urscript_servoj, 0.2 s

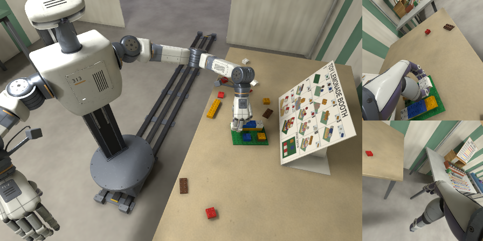R joints 76 59 -41 109 -112 100 -142, 539 -315 273, 0 0 -100, 100 0 0, 96, tips 15 -12 123, 21 106 124, 4 106 125, -13 107 122, -28 104 102. L joints 47 61 -31 83 87 -74 -32, 588 408 81, 0 -1 -100, -76 65 -1, 26, tips 15 -26 124, 24 -66 125, 6 -67 125, -10 -43 56, -22 -42 51. Torso joints 581. Base. Camera 922 -151 838, -52 40 -76, 64 77 -3
servoj([1.3254, 1.0242, -0.7070, 1.9088, -1.9511, 1.7484, -2.4837]) # right
rq_move(0) # right
set_thumb([0.015, -0.012, 0.123]) # right
set_index([0.021, 0.106, 0.124]) # right
set_middle([0.004, 0.106, 0.125]) # right
set_ring([-0.013, 0.107, 0.122]) # right
set_little([-0.028, 0.104, 0.102]) # right
servoj([0.8232, 1.0586, -0.5457, 1.4423, 1.5257, -1.2973, -0.5611]) # left
rq_move(187) # left
set_thumb([0.015, -0.026, 0.124]) # left
set_index([0.024, -0.066, 0.125]) # left
set_middle([0.006, -0.067, 0.125]) # left
set_ring([-0.010, -0.043, 0.056]) # left
set_little([-0.022, -0.042, 0.051]) # left
set_torso([0.581])
set_base([0.000, 0.000, 0.0000])

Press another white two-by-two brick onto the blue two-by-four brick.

servoj([1.3257, 1.0234, -0.7079, 1.9072, -1.9520, 1.7487, -2.4848]) # right
servoj([0.7744, 1.1101, -0.5076, 1.3868, 1.5913, -1.3003, -0.6745]) # left
rq_move(226) # left
set_thumb([0.017, -0.054, 0.115]) # left
set_index([0.021, -0.052, 0.121]) # left
set_middle([0.006, -0.053, 0.120]) # left
set_ring([-0.010, -0.044, 0.056]) # left
set_little([-0.021, -0.041, 0.052]) # left
set_base([0.000, 0.000, 0.0001])
